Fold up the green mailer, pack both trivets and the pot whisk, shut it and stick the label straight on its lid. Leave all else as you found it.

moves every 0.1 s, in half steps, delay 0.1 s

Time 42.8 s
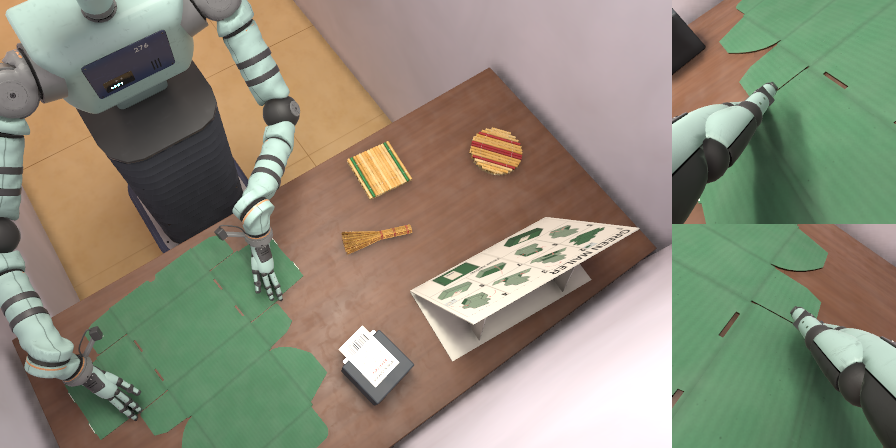C568 R392816277514595529553518417026t547587562i522621581m504631584e329766345 L463816341468595498442482580024t547412562i522382585m504370584e476781435

R467498560m499496504 L473500553
R468498562m499495505 L473500553
R472500560 L477500552e503516535
R475500557 L483500550m499505505
R480500555 L486500546
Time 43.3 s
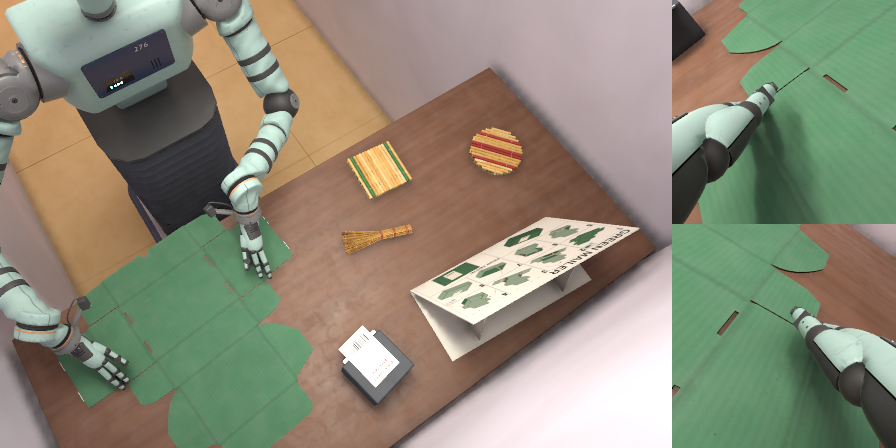C568 R382815294514595529553518417025t547587562i522621581m503629585e311768353 L455816356468595497442483580024t547412562i522382585m503370585e476788446

R485500551 L489500545
R489500549m500496505 L494500541m499504505
R493498548 L500500539i500501500
R498498546 L504500537i500498497
R503500546m501495505 L510500537m498504504
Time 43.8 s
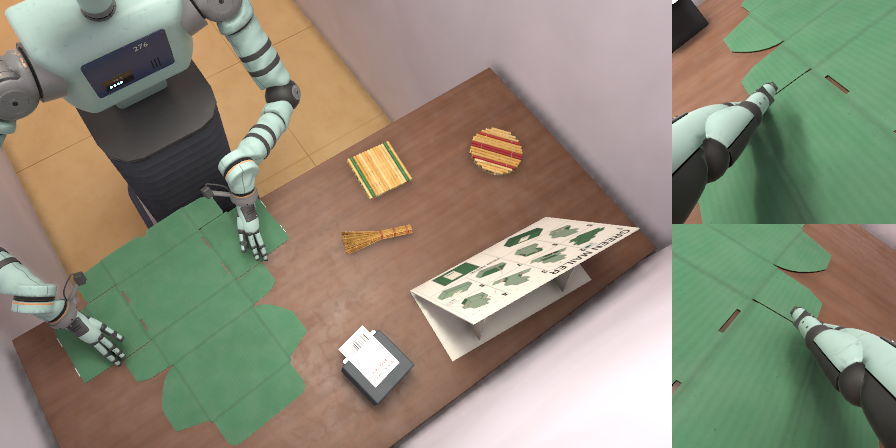C568 R378815307514595529553518417025t547587562i522621581m503630585e301767359 L453815367468595498442482580023t547412562i522383585m504371586e476791455

R509500546m501495505 L516500537m498503503
R515500546 L520502535m498503503
R522500545m502495504 L526502535i501497496m497504504
R527500543m502495505e511518506 L533500535
R532500544 L539500534
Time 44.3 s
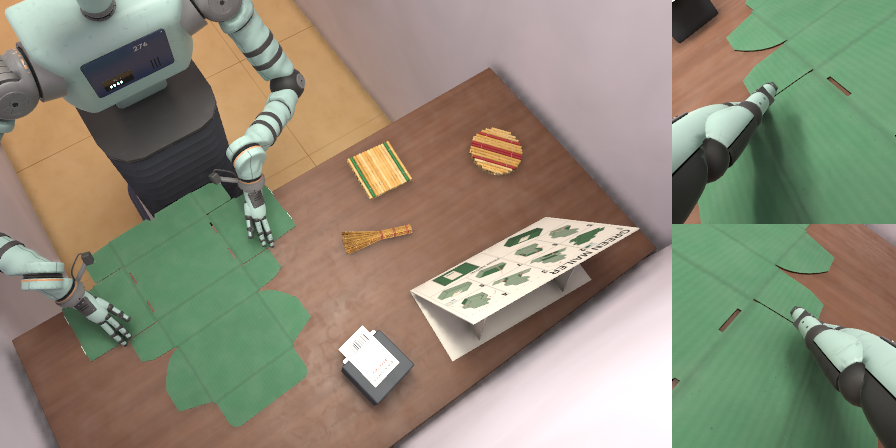C568 R381815318514595529553518417025t547587562i522621581m502629585e298768363 L457815376468595498442482580023t547412562i522382585m505371586e479792465

R536500544m502494506 L542502535i500501500
R541500544m502494506 L544502537i500498497m496503503
R543498546 L549500537
R545500545m502494506 L550500536m495502502
R546500542 L550502534
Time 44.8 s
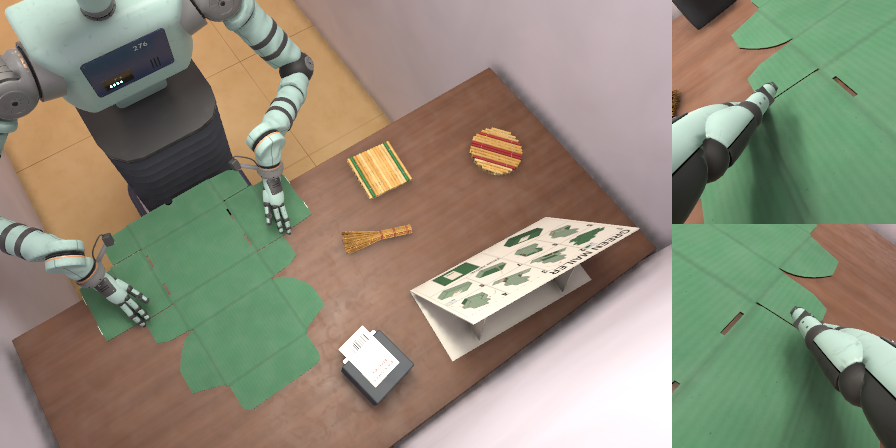C568 R391815329514595529553518417024t547587562i522621581m503628586e303773364 L468815385468595498443482580022t547412562i522383585m505372587e485789476

R546500542 L550502534m495502502
R544500541 L549500533m495502502
R543500539 L545502532m495502502
R538500532m502495505 L540502527
R523500521 L526500518
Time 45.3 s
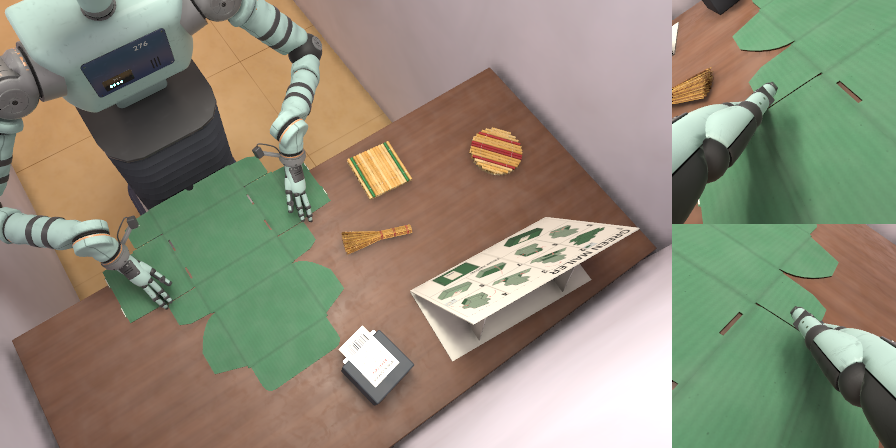C568 R402815339514595529553518417024t547587562i522621581m503627587e312779363 L481815394468595498443482580023t547412562i522382585m504371586e490784486

Rm502496505
hold
Rm502497504
R503498501m502498503 L501498502
R502480493 L499478503
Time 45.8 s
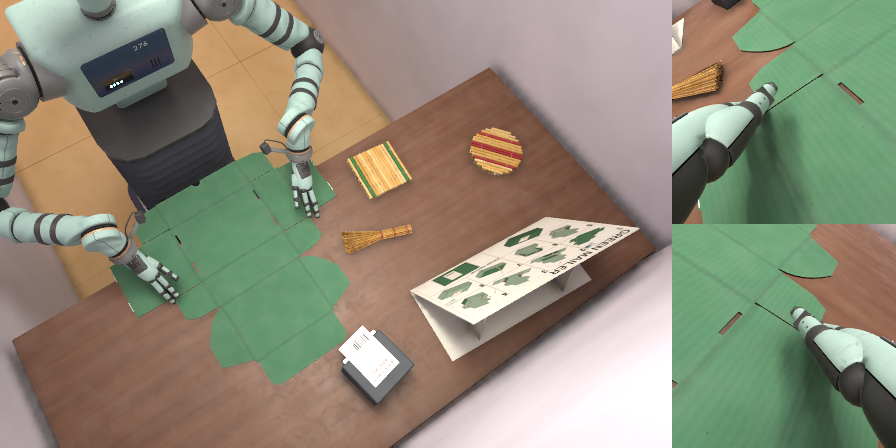C568 R405815342514595529553518417024t547587562i522621581m504628587e314780363 L484815396468595498443482580023t547412562i522382585m503371586e491783489

R501460485504500500500m502498502 L493460505501502502500
R501452476508502499500m500499500 L477470518492520501500m501500500
R504452473516506496500m498500500 L460494535482538498500m504498498
R508458477529514493500m498502498 L445508547474550499500
R511464485546522491500m499505494e517486478 L436516550471558498500
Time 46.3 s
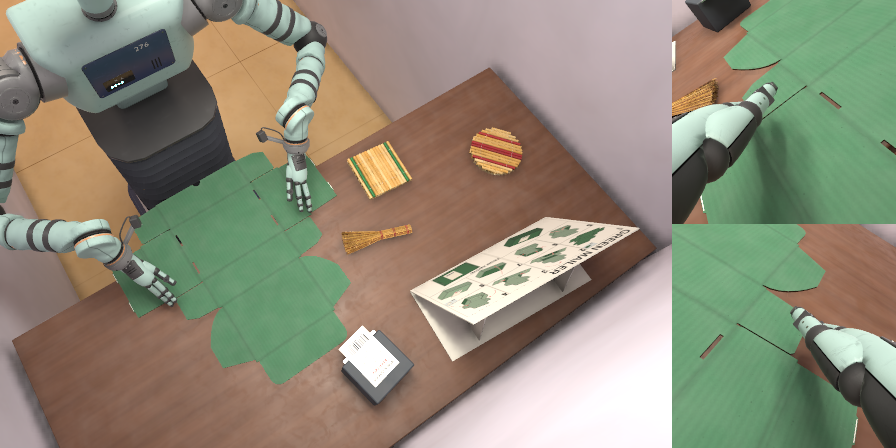C568 R406806337516592535551523417022t547587562i522621581m505624592e315775357 L479811399468595497455488588023t547412562i522382585m501373587e492781494

R513468484553526488500e519490482 L434522545470562499500
R514468480557526487500e517488483 L435522538470564499500
R514470471563528486500e519488482 L435522531470564499500
R514470465567532485500e522490485 L435522525470562499500
R511472457571534483500e523496487 L440520517470560499500e503502492
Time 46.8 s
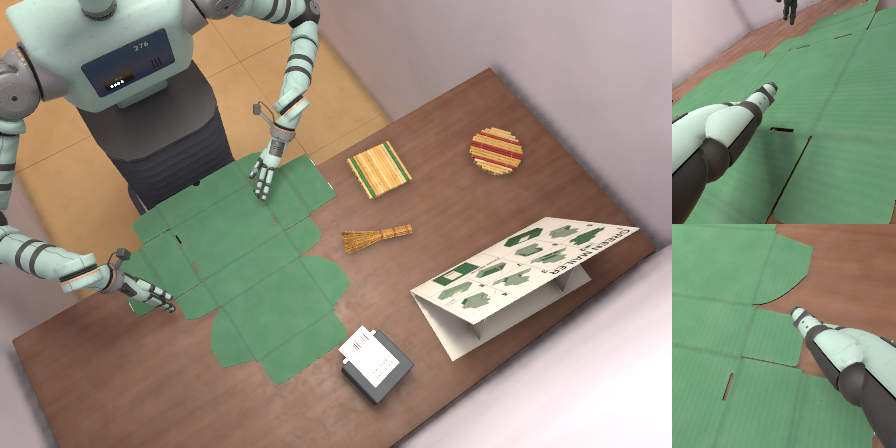C568 R411797332537561570537559428024t547587562i522621581m504626589e320771351 L461816410466593489512516598023t547412562i522382585m504372586e488777510

R508476450575536482500e526498490 L448520509471556498500e501512480
R506482444576538481500e531502490 L462528506483536500500
R505486440577536483500e534504493 L476536505
R500494440577536483500e537508496 L488534502500502500500
R498500439577538483500 L498528501
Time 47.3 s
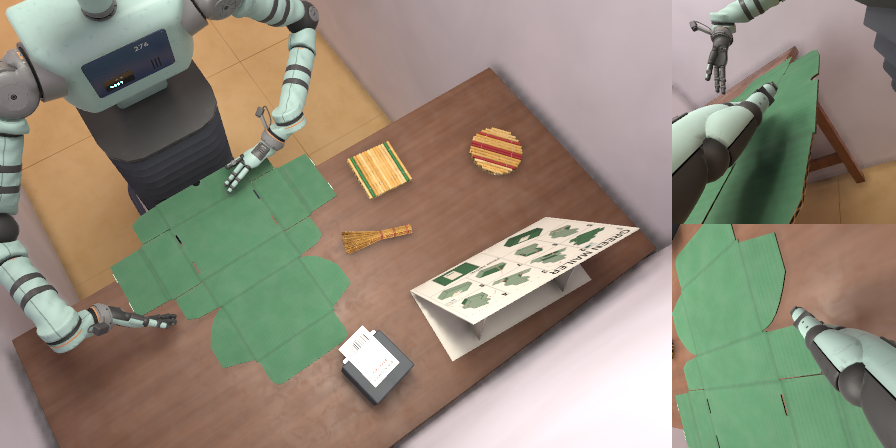C568 R414789317568497573532591474024t547587562i522621581m504626589e328771348 L449824413462591485548533581023t547412562i522382585m504372586e486780508

R494506440575538484500e545516506 L502526499
R493512443573536483500e554526513 L502526499i500501500
R493516453563532486500e551524515 L500514500i500498497
R493516464551526489500e542520514 Lm498503503
R494512479536518493500e529512508 Lm499503503
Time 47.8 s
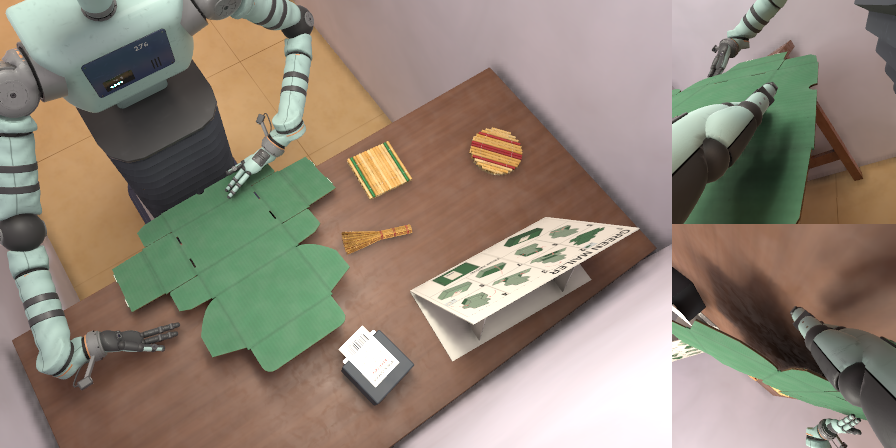C568 R413790299581448526546585525024t547587562i522621581m504626589e340776350 L449831412462591485548533581023t547412562i522383586m504370584e483783507

R499508492520510497500e519508505 Lm498503504
R522508507508502503500e521506505
R547510521501496508500
R568506532498494507500
R579502538500496504500
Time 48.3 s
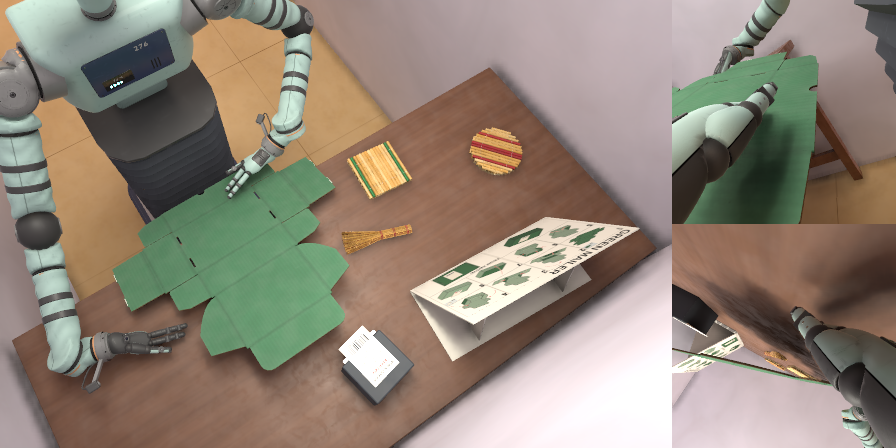C568 R418794297582444510549579537024t547587562i522621581m504626589e347778353 L449831413462591485548533581024t547412562i522382585m504370585e483783507

R582496539498496501500
R577492539499496498500 L500496500m499503503
R559484531502496495500 L498480501
R536478521501496491500 L499464503m499503504
R516482509502498493500 L497454503
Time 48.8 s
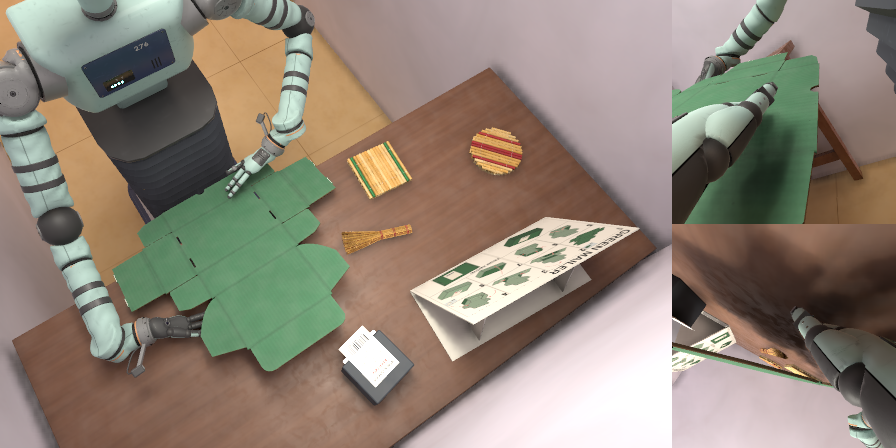C568 R439793307581443514548579539024t547587562i522621581m504626589e357780356 L449829412462591485548533581023t547412562i522382585m504372586e484782507

R503492503m499503496 L496452501m499501501
L489458489501492504500m500499498
Rm499503495 L482468470504484509500m501500500
Rm500503495 L470478443506472515500m501497496e472540466
Rm500503495 L461486421508460521500e445564452
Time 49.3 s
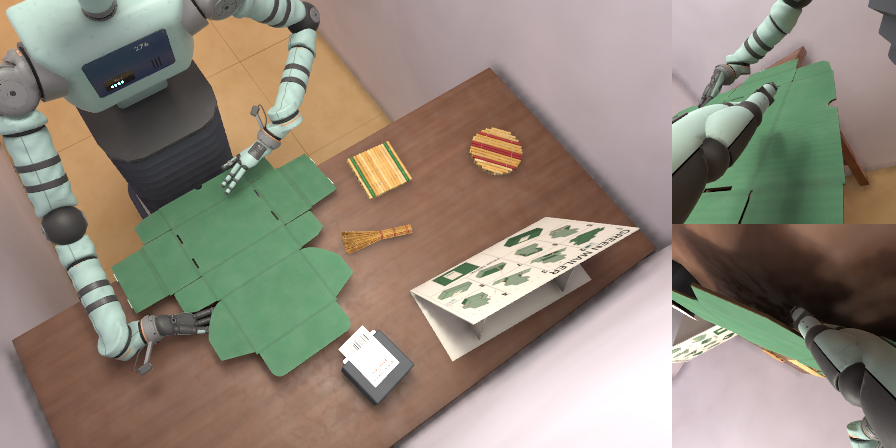C568 R441791308579441514550577540024t547587562i522621581m504627588e358780356 L447819410460590485542533585022t547412562i522382585m503374590e487780506

Rm500503495 L454486408507456523500m500497496e424574441
Rm500502495 L453486405507454523500e406572433
Rm500502495 L459490415506458521500e401558437
L467500431505466518500e409542447
Rm500500501 L480520460504480509500
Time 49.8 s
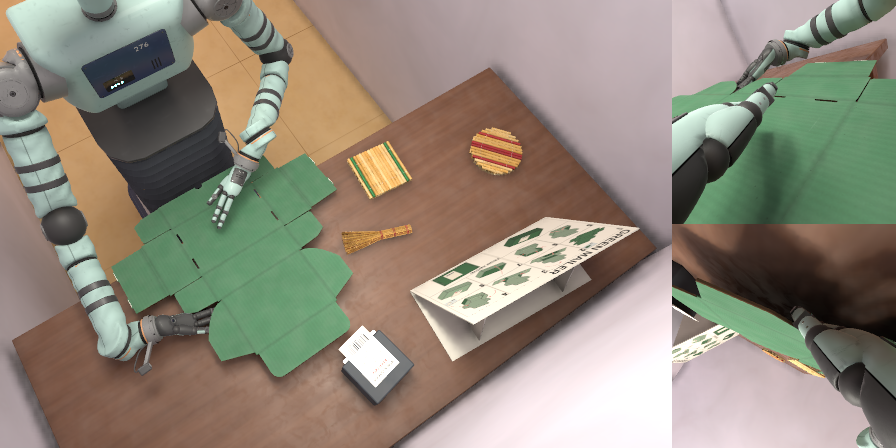C568 R441791308579441514550577540025t547588562i522621581m504629584e358780356 L436816385450582474499530595022t547412562i522382585m504374589e466798491

R500496504m500499503 L492538486
Rt500500501m500498504 L499538498
Ri500499500m500499501 L501532502
L499530503m498499498
R499492503497500499500t501500500 L499530503m496503503
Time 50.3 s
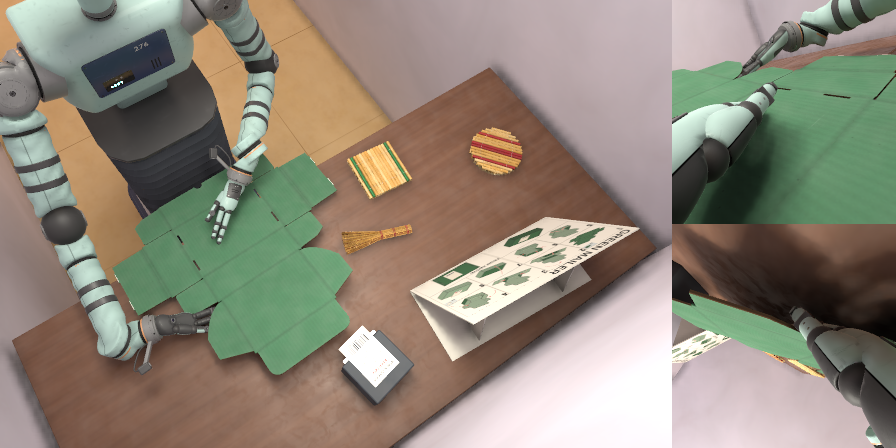C568 R441792308580441514550577540025t547587563i522621581m504629585e358780356 L434823379449580470490529595024t547412562i522382585m507370585e459800488

R492470514492492495500t500500499m499499501 L498522501i500501500m496503503
R484448530486484491500t501500500 L498514501i500498497m495504504
R473438547477474485500t498501500 Li499498497m490504504
R464442561469466482500t495502500i501502497 Li499498496m492505505
R455458573462460480500t497501500i501503496m496498503 Lm488505505
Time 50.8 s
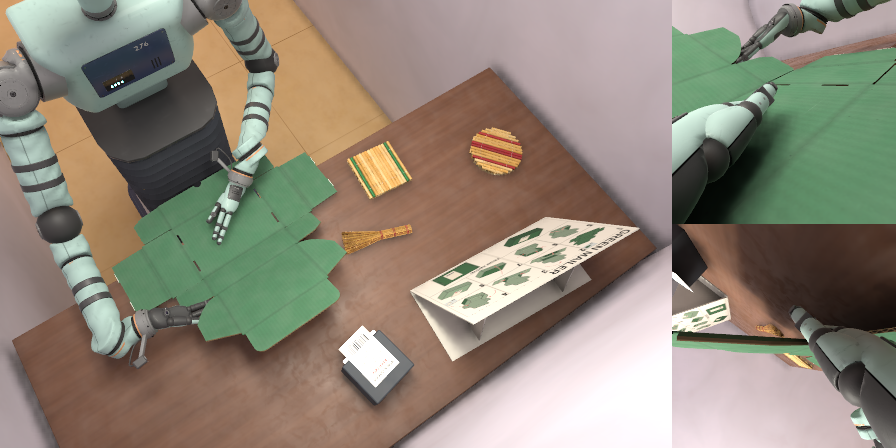C568 R437783315573439530551578536024t547587562i522619584m507630584e354782357 L434826379450580467490532594026t547412562i524381583m511367580e459800488

R452478583456458480500m495498503 Li499498496m491506505
R454500586456466485500t502499500i500503497e471520520 Li499498496m490506505
R457518589460478492500m494498502e464536540 Li499499498m490507505
R466526578472494500500m494500500 Li500500501m489509508
R474526559484506504500i500501498m493501499 Lm489508509
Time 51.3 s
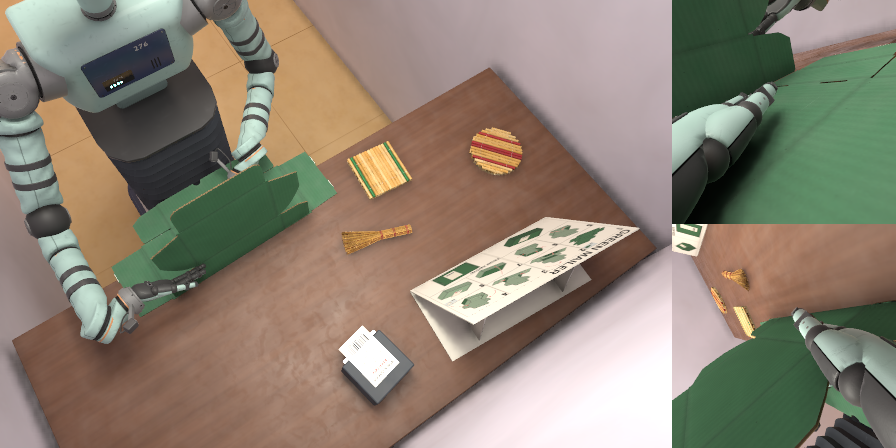C568 R424779338549451572553582519023t546588562i523621582m507627588e345787362 L433827379450581469490530595027t547412562i522379580m508368579e459800488

R485516534495506504500i500500499m493502498 Lm488508510
Ri500499500m493503497 Lm488509510
R503500501 Lm487510511
Ri500500501 Lm487511511
Lm486511512
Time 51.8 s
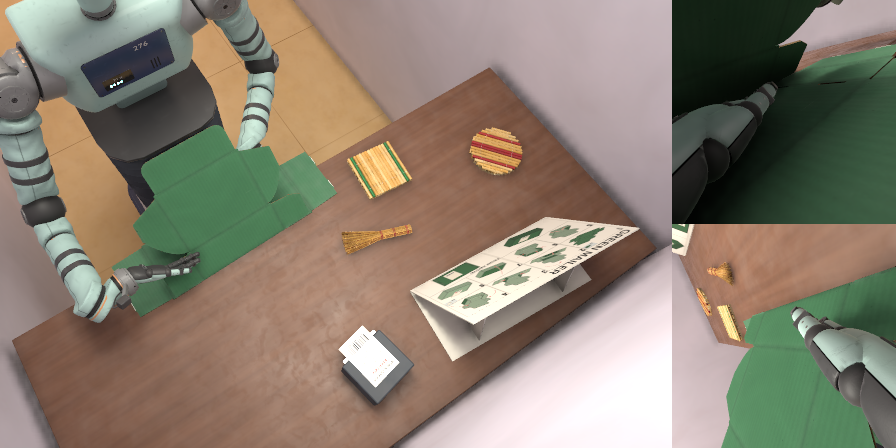C568 R420783346552458574552584511024t546587562i523620581m504627588e339792369 L433827379450581469491531595026t547412562i522379582m506368579e459800488

Rm494502497
Rm494503496 Lm486512512
Lm486513513
Rm494503495 Lm486514513
Lm486514513
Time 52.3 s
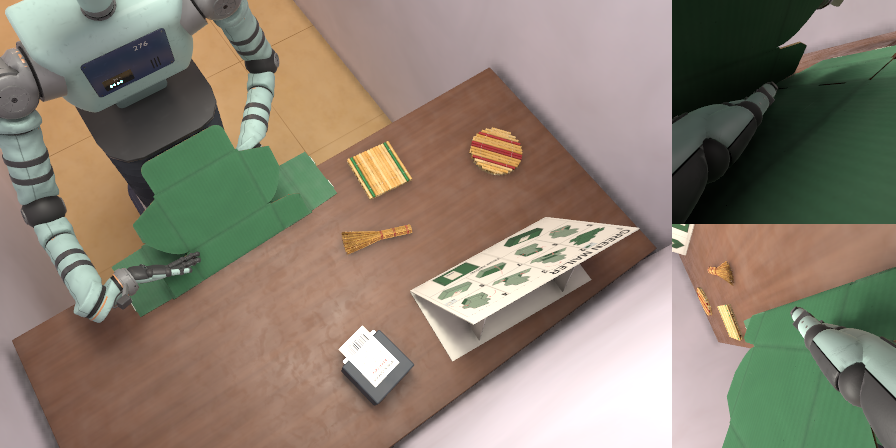C568 R420783346552458574553584511024t546587562i523621581m504627588e339792369 L433826379450580468491532594026t547412562i522379582m505368581e459800488

R503498497m495503495 Lm486514513
R512488476506494500500m495504494 Lm486515514
R524478450514490497500
R534472427526500501500m498504494e549456445 Lm486515514
R542472413540514508500m498504494e552460456 Lm486516515
R548486413546530514500m499503494 Lm485515514
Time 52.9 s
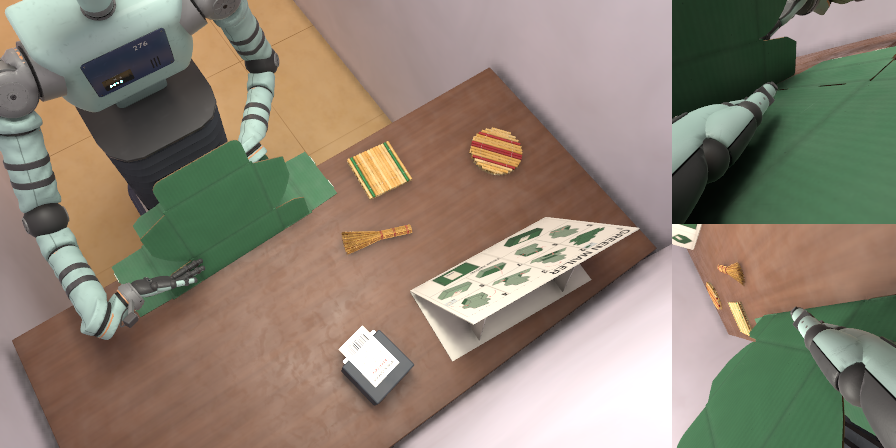C568 R425779336549449571553582522025t546587562i523621581m500628586e346785360 L433826379450580468491532594026t547412562i522379582m504368582e460800488

R547504422543538518500m499503495 Lm486517515
R527514447523528510500m501502497
R505518474500514500500m504502498 Lm486518515
R490516497477500490500m505502498
R481512512458490480500 Lm485517515
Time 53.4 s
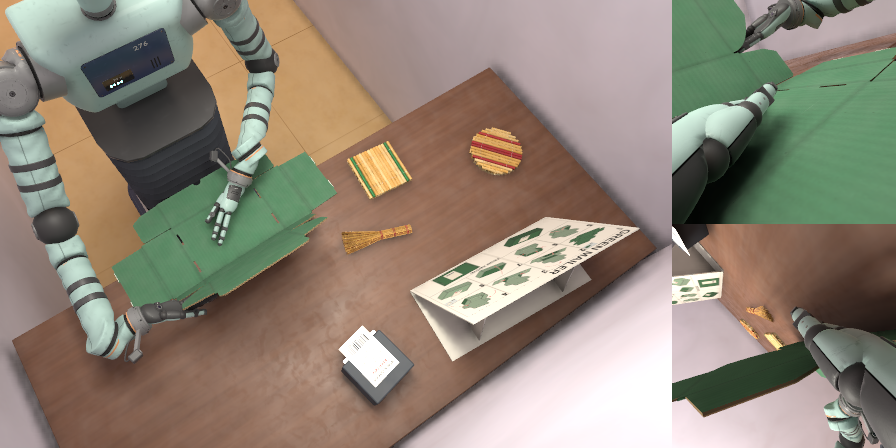C568 R433780318566439543553579531025t546587562i523621582m500630585e354781356 L433826379450580467491533594026t547412562i522379582m504369583e459800488

R469520519440482472500 Lm485519515
R457530521427476466500
R452538521421474462500m500499501 Lm485518515
R451544517421474462500 Lm486520516
R451548512419474463500m500499501
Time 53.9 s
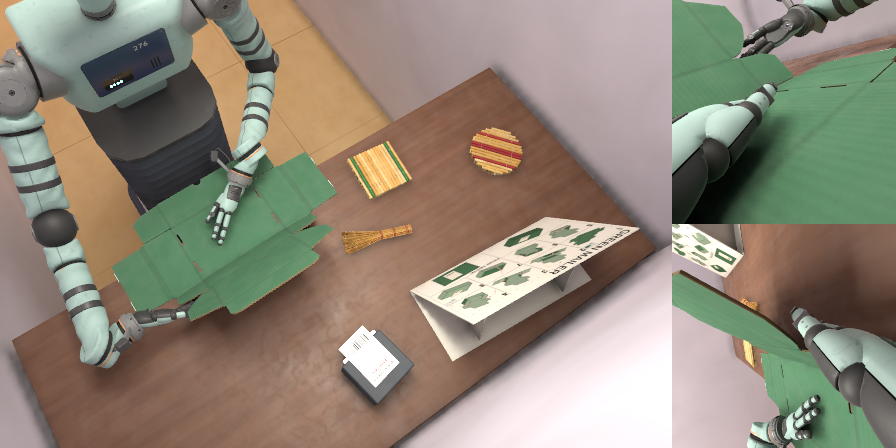C568 R423789324540461583572569497026t546587562i523621582m504631583e355778353 L433826379450580467491533594026t547412562i522379582m504369584e460800488

R453550507419474463500m500498502e504498500 Lm486521516
R458550503426474464500e508502503 Lm486521517
R465546498437478471500m500499501 Lm486521517
R478532498453484479500
R489518498472490487500 Lm486522517
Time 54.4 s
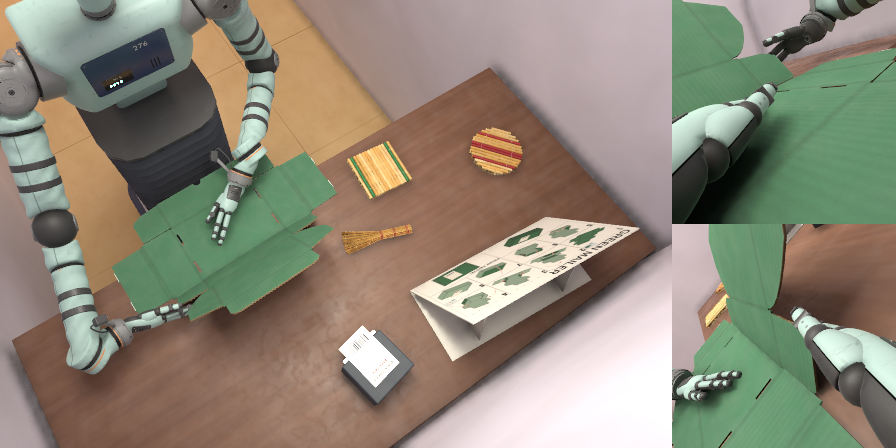C568 R410805326515519597593531480025t546587562i523621582m504629586e355778354 L433826379450580467491533594025t547412562i522379582m504370584e460800488

R496506500
hold
R500498500 Lm486523517
hold
Lm486523517
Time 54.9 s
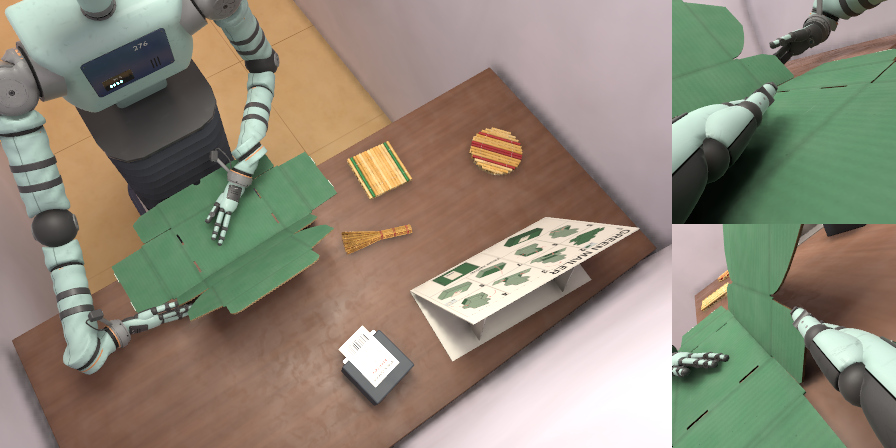C568 R408808325512531594595523481025t546587562i523621582m504629586e355779354 L433826379450580467491533594025t547412562i522379582m504370584e460800488

hold
Lm486523517
hold
R500498500 Lm486524517
hold
hold
Lm486524517
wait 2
Re486494492 Lm486524518
Re476492488
Re475490486
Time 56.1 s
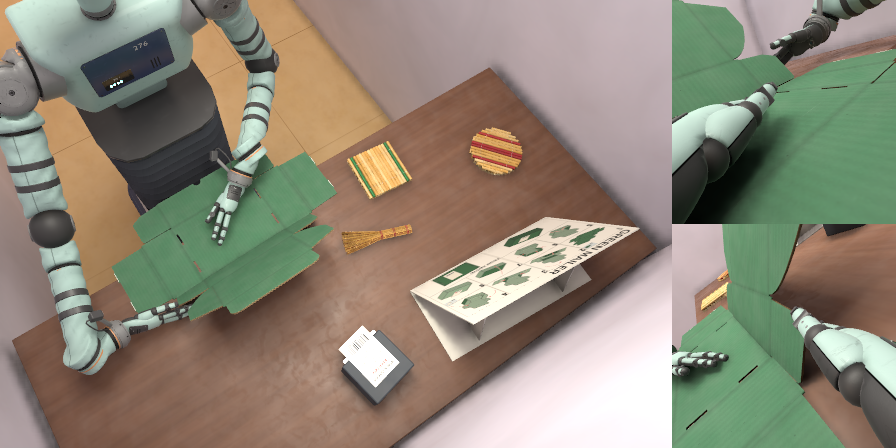C568 R408808325512531594595523481025t546587562i523621582m504629586e354778353 L433826379450580467491533594025t547412562i522379582m504371585e460800488

Re475488486
Lm486525518
hold
hold
R506506504500498500500
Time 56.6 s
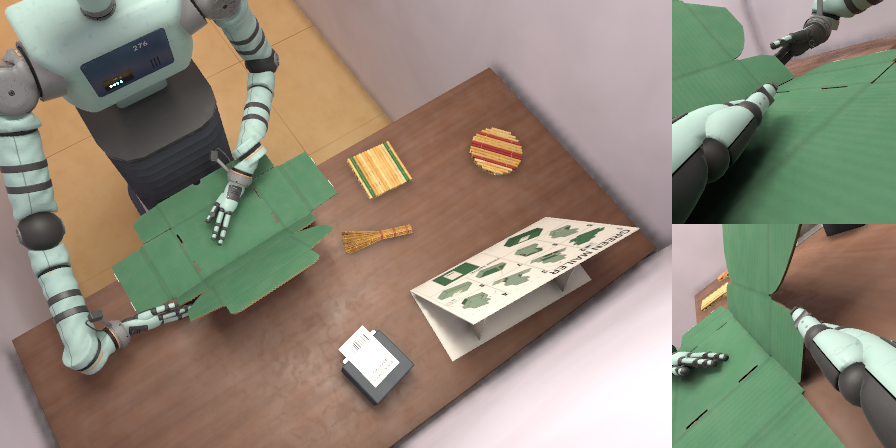C568 R408808325512530595595523481025t546587562i523621582m504629586e349776351 L433826379450580467491533594025t547412562i522379582m504371585e460800488

R505510509
R488490520e466516511 Lm487526518
R469468536
R473456558
R490456575i500498502
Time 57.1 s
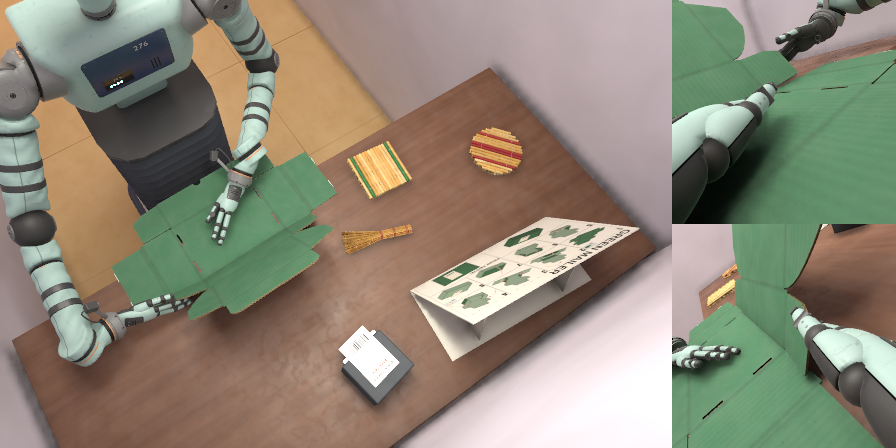C568 R404805331511531594595523481025t546587562i522621581m504629586e342779354 L433825379450580466491534594025t547412562i522379582m503371586e460800488

R518468585500508500500
R545484590502516499500i501499501e484552570
R564502576502520499500i501501499e515550572
R572514554502522499500e533542562
R566520532502520499500
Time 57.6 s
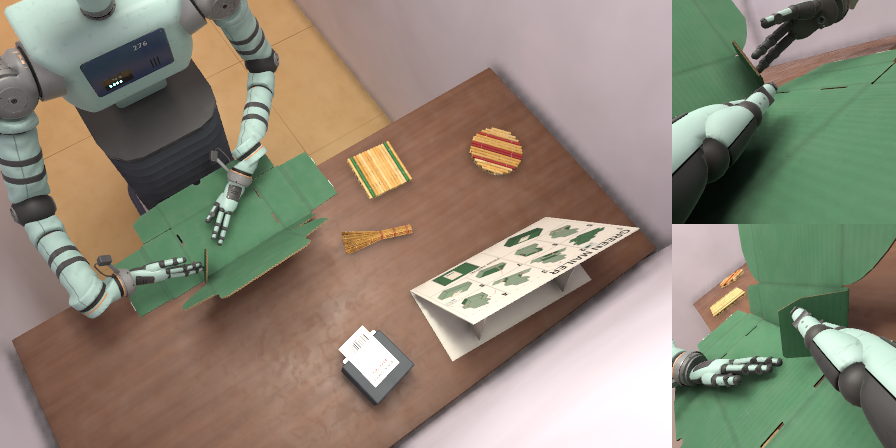C568 R414801352523531592592523469025t546587562i522621582m503629585e333792370 L433825379450580466491534594025t547412562i522379582m503371585e460800488

R544516515500514500500i500500499
R499498498500500500500i500499500
R456482485500486500500 L501512504
R434478468500478500500 L500490504
R431482454500476500500i500501500 L500466506515500505500
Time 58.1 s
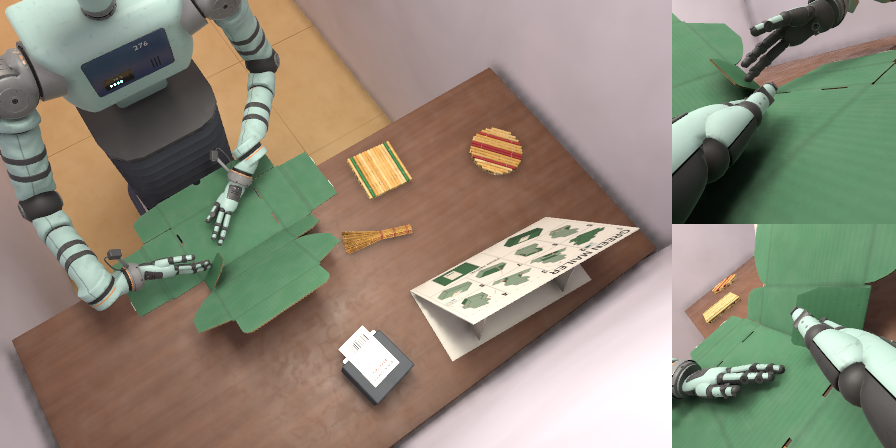C568 R415802352524531592592523468024t546587562i523620581m504628586e335794374 L433825379450580467491533594024t547412562i522379582m502372587e460800488

R439488448500480500500e483464451 L501458508528504513500m490523515
R446496461499488498500 L502460512541508518500m493518510
R446506504495496498500i500500499 L504464511544510520500m497513508
R440514549492502497500i500499500 L502470510541510518500m498509506e551482448
R432518580492508495500 L501474508537508518500m500506504
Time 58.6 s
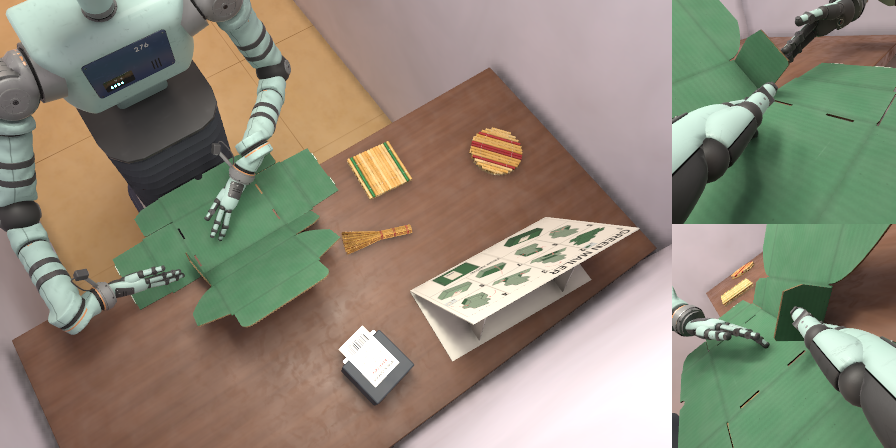C568 R399802346514533593595521478025t546587562i523620582m504629586e327787365 L434814381439579492494506600017t547412562i522379582m492387598e468798480

R429520598492510495500i500499500e426532614 L502476506534508515500m501504503
R439516614493514492500i500499500e440530639 L503478503528508513500m502502501
R451512624496518489500i500499500e453522662 L504482500524506512500m502496498
R458510630498518488500i500504495e468508673 L504486500519506510500m503492494
R462512628497518486500e483492678 L503488501516506509500m506487490
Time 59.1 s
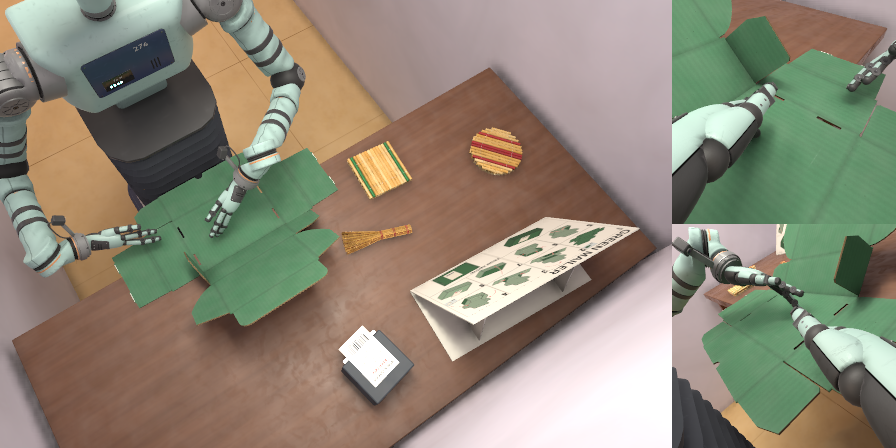C568 R382807375530538588592512464022t546587562i522616587m504629586e309795400 L434808382430569516502479598017t547412562i522379582m495386599e478793469

R465518621498514484500e492474662 L502488499516504507500m507489490
R470528610498508484500e480456628 L504488499513504506500m506491491
R478546588497502482500e480460581 L504488499514504508500
R486562563497498482500i500499500e487478539 L501492497514504508500
R500574534498504490500e501496513 L501504497510502505500
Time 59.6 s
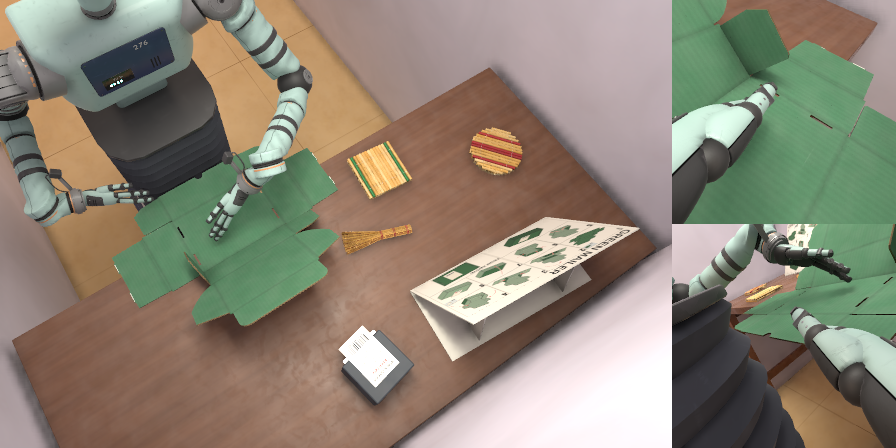C568 R375816403543535583589496455024t546587562i522618584m504629586e304788439 L435805382426561528508466594024t547412562i522379582m503372586e483788463

R516576513499512496500i501503497e506506498 L502516499505502502500
R532554499498514501500i501504495e510510492 L500524500
R541528489499516503500e513510491 L499526503
R550504479500518500500i500500499e509508490 L497520503502500499500m497501501
R550486474500518500500i500499500e499506487 Lm495501502
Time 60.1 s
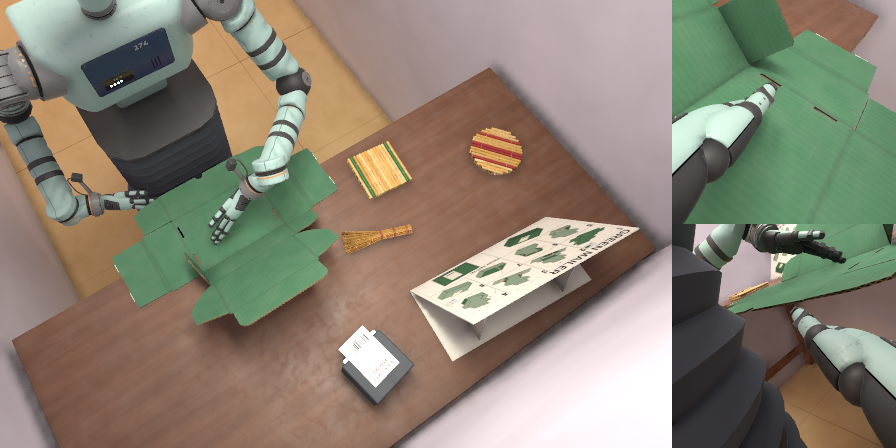C568 R383830404554534577583493445023t546587562i522618584m504629586e305789439 L435810382425559530509464593025t547412562i522379582m511369583e483789462

R530462482498508501500i500503496e485498489 Lm492502503
R507442491498498501500e474490489 Lm490502503
R497430493500492500500e471488479 L498504501m488503505
R499426487503490501500e471494464 Lm487503504
R511428472503486503500i502503495e476504437 Li500503503m485504505
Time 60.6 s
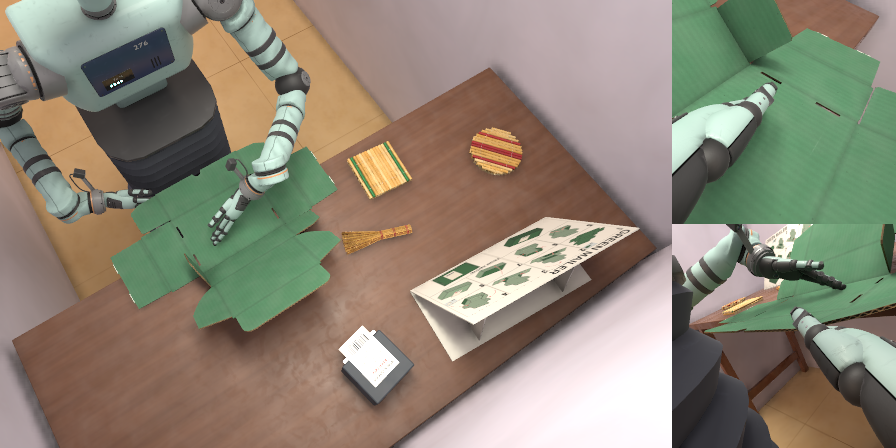C568 R388817400554535576583494444023t546587562i521618585m504629586e301788434 L435810382425560529509466593026t547412562i523380582m514368581e482790462

R520434456505484507500e485512405 Li500500499m483505507
R529442442504482511500i503504494e496514379 Lm481505508
R535452435503482514500i504505493e510510365 Li500499498m479508510
R540466431500484517500i504505492e524504367 Li499500500m477509513
R546480429499488520500t498501500i505507490e535500375 Li499501501m477513517
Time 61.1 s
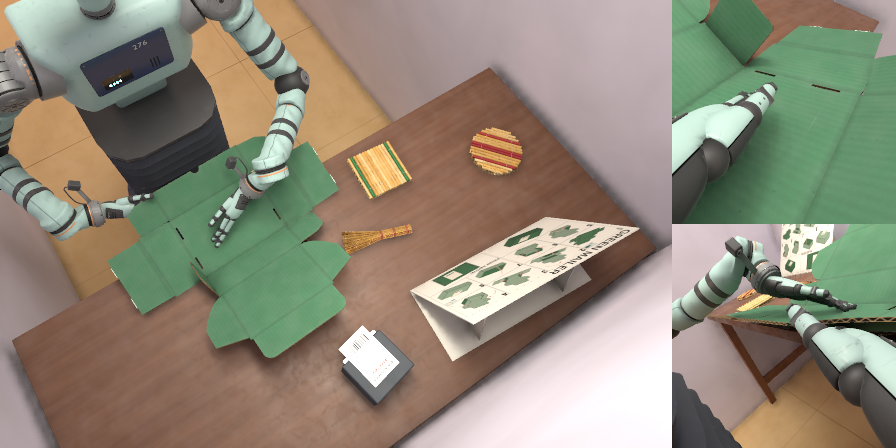C568 R393802387538537585591504458024t552585562i520615588m504628586e298790407 L435809381425561527508468594030t547412562i524377578m514362570e482790463

R545492438500492517500i506508488e540498397 Li499501502m479515521
R538500449501494515500t492502502i506510486m502503496e537498424 Lm482519527
R526500468499498509500t489503503i506511484m503506493e526498456 Li498503504m484524534
R512498491498500501500t488503505i507514482 Li498504505m488527538
R494494517496502491500i508515484m503506494 Li499505506m489530541
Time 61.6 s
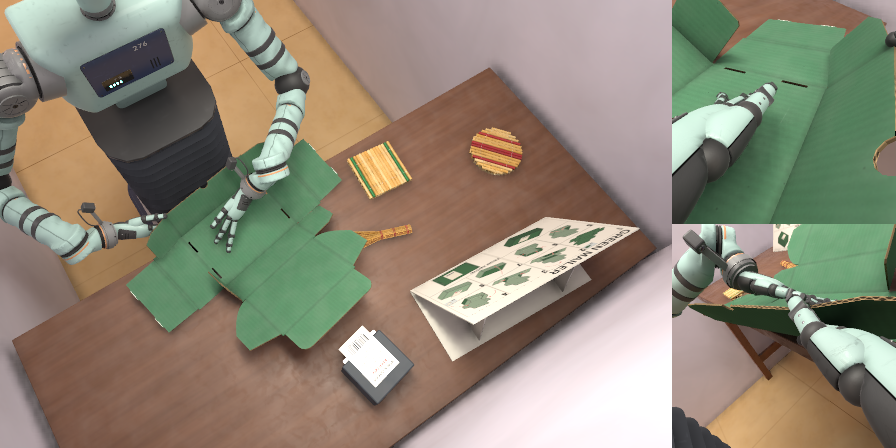C568 R400802376528540587591517463017t557585556i519608591m502623591e305789385 L437809380426563524505469595033t547412562i523377578m498356557e482790463

R478492538496504484500t482504507i509517481m504507493 Lm490533542
R464500561496508478500t493501503i507511486m504506494 Lm491535541
R454512569498512477500t500500501m504506492e467502631 Li500499499m492534535
R447522546499512487500i502504494m501502498 Lm492533529
R443526513503510501500t503499499i501502498m498498502 Lm493532526
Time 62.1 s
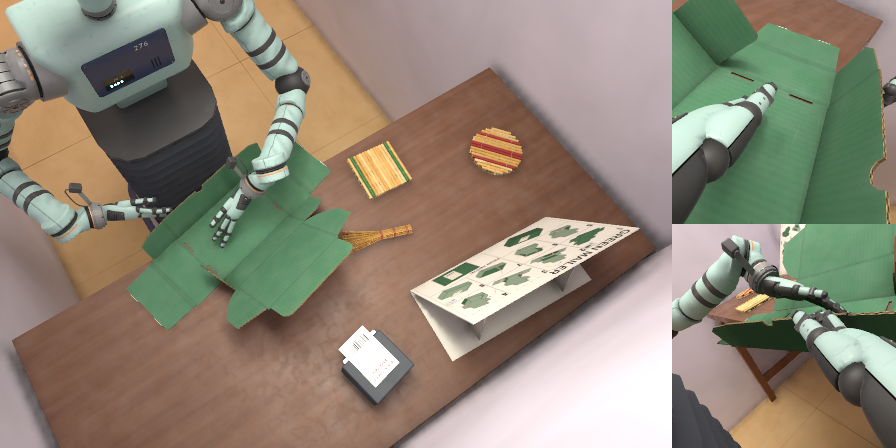C568 R392803389540536584590503456029t545587564i528626571m506631584e298789405 L436809381426562526507469595026t547412562i522381583m501367580e482790463

R436526484507508512500t501500499i496496508m498497503 Lm493533524
R433524470506506517500i495494510m498499500 Lm491532521
R444520472506502515500i496494509e470476490
R461514481504502511500i497496505m500501499e482484492 Lm488528515
R479506491i497497504e490490495 Lm487525514
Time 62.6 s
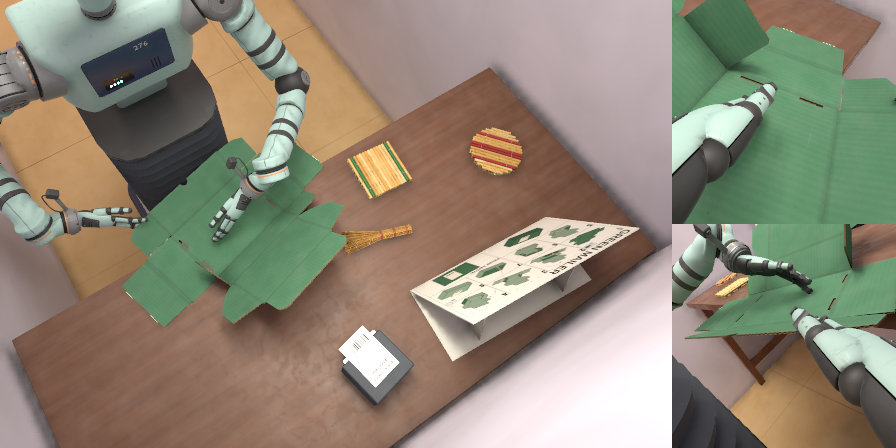C568 R376810384541536584586515451025t546587563i524622579m503628586e288782411 L436809381425561526508469595020t547412562i522380582m508380594e482790463

R493500498i497499502e497496497 Lm487524513
R498498501501500502500i497499502e499500498 Lm485521511
Re502500499 Lm484520511
Ri497499501 Lm483518510
R494498502i497500500 Lm482517509
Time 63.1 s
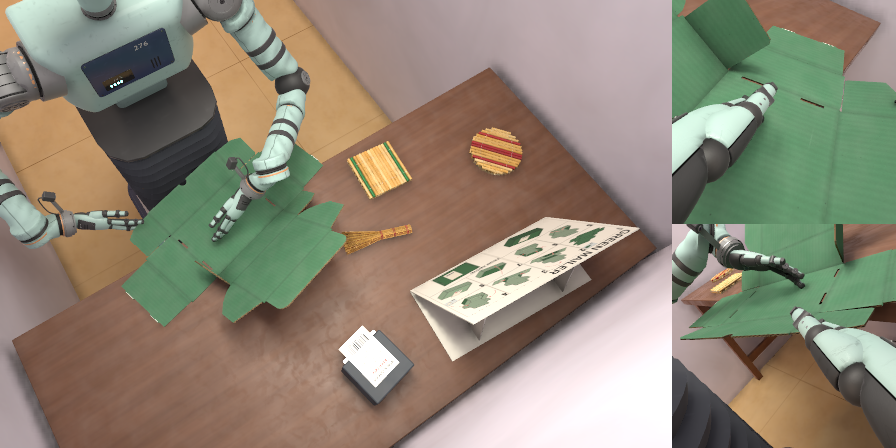C568 R374810383541537584585517451025t546587563i524620582m503629586e287781410 L436809381425561527508468595019t547412562i522380582m509381595e482790463

R471498507i497500500 L493504509m481515509
R448494509i497499501 L492494507m480514508
R445476502 L494494507m481513507
R451452489i501500500 Lm483510505
R461426472e466456479 Lm486508503
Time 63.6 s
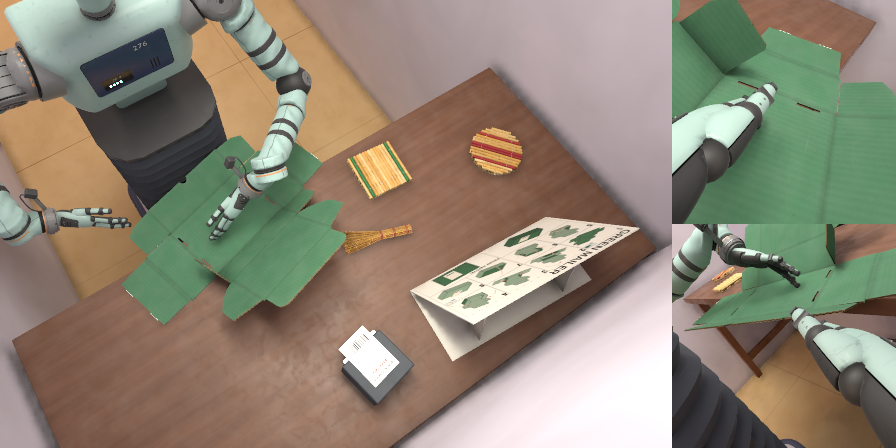C568 R364807384541537584585517451024t546587563i520620582m504629586e282775414 L435807381425560529509466594019t547412562i522380582m500382596e483789462

R469412463 Lm486507502
R477422468i501500500 Lm486505501
R490444474500498500500 Lm487505501
R514474469493496503500 Lm487503500
R537498458481494507500 Lm488502499
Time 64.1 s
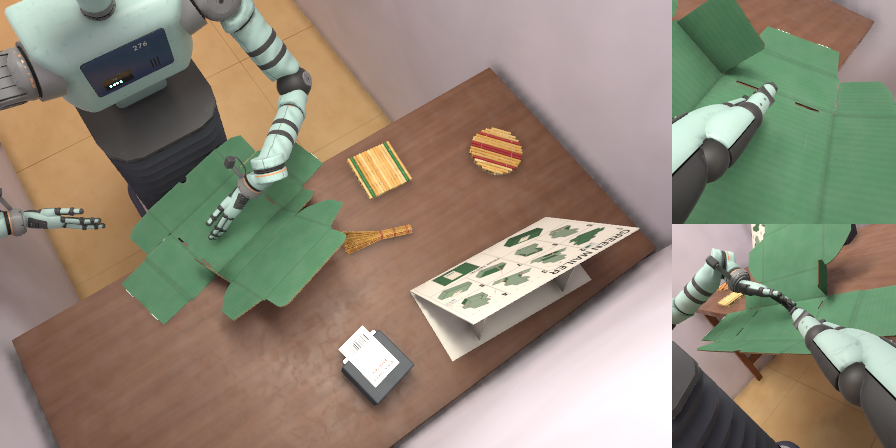C568 R357789375539539583586517452025t546587563i522620582m504629586e274763406 L435807381426560530510466593020t547412562i522380582m500381595e483789461

R561512440472492511500e536530420 Lm488501499
R575518428466490513500e551534403 Lm488500498
R581520422463490514500e559526396 L503508503m489499497
R582520419461490515500e566520399 Lm489497496
R581518420461490515500e574518407 Lm489496495
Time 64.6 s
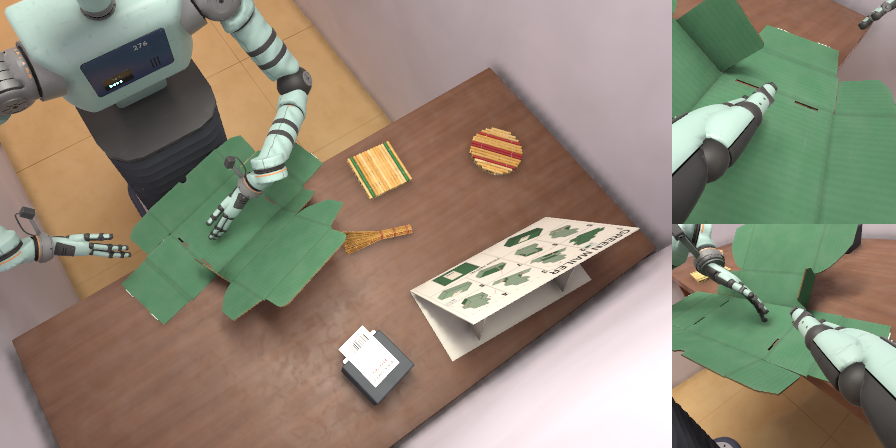C568 R375795356526565572589514456025t546587563i522620582m504629586e284769383 L435807382426560530510466593020t547412562i522380582m501380594e483788461

R581516420461490515500e579516416 Lm490495494
R582518419458490514500e586512424 Lm490494493
R581518420458490514500e591510435 Lm490493492
R576516426460490513500e589508447 Lm490492491
R567518434465492514500e580506458 Lm490493491
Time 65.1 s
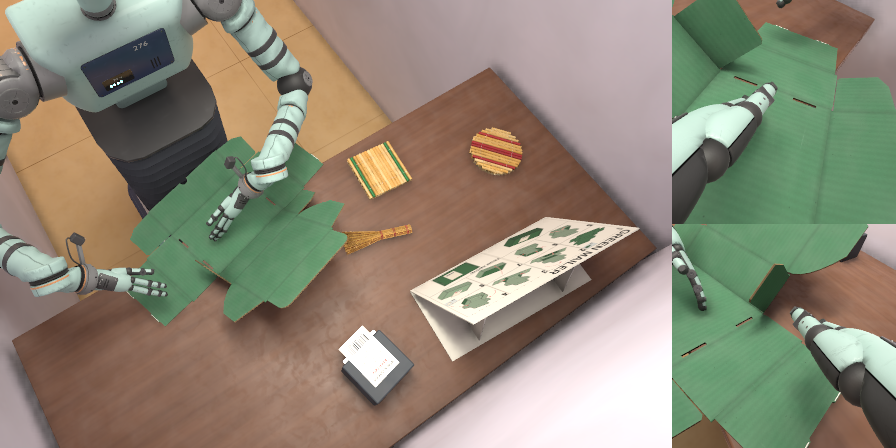C568 R396801332508589545591511461025t546587563i522620582m504629586e307773359 L435808382426559531510465593023t547412562i522380582m502375589e483788461

R546526457476494509500 Lm491494491
R526536477486496503500 Lm491495493
R512542491
R504546499 Lm492499497
R499544503 Lm493499498
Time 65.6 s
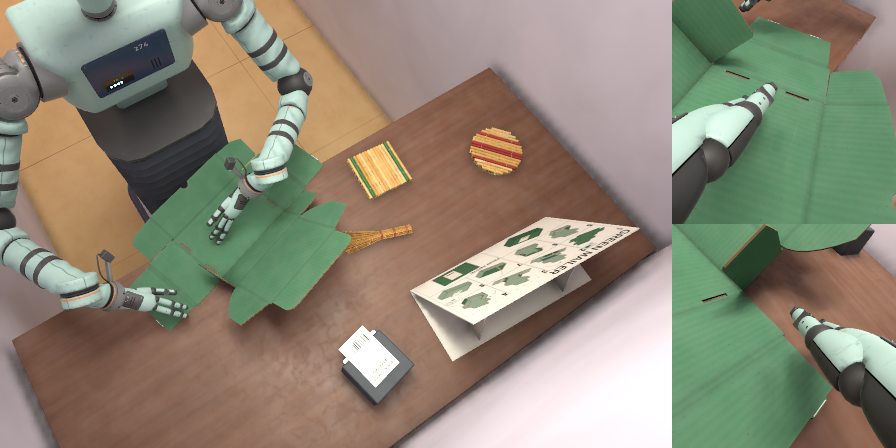C568 R405811323502595532592511463025t546587563i522620582m504629586e321776355 L435808382426559531510464593026t547412562i522380582m500367581e483788461

R496538506 Lm494500499
R490522512
R481506518 Lm495502502
R472500517 Lm496502502
R470500516
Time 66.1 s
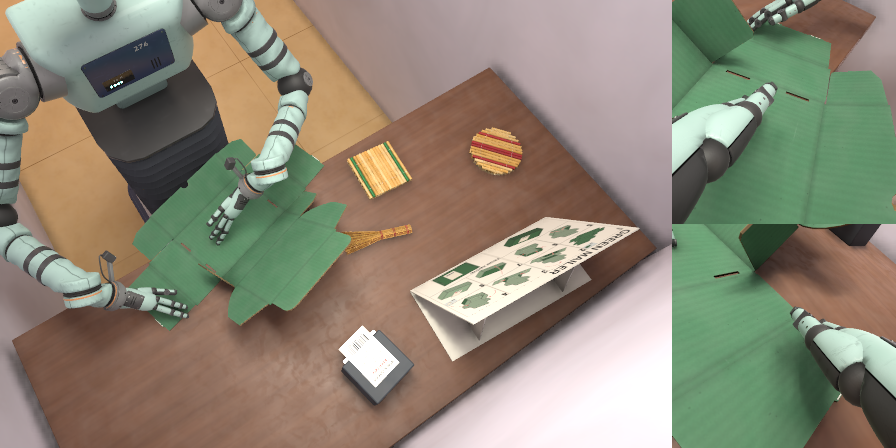C568 R402818325502595531592510463026t546587563i522620582m504632582e319779359 L435808382426559531510464593026t547412562i522380582m501367581e484788461

R470498516m500496505e476502516 Lm496502503
R470498516 Lm496502503
R470500516m500495506 Lm497503503
R470500516m500494507 Lm497504504
R470498516
